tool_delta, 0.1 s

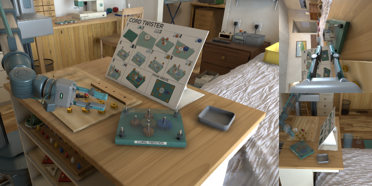R -107 333 610, 97 23 -3, -23 97 -10, 22. Base. Camera 430, 1 44 90, 100 -2 0

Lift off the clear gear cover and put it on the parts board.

R500504502503502512500 B500500500
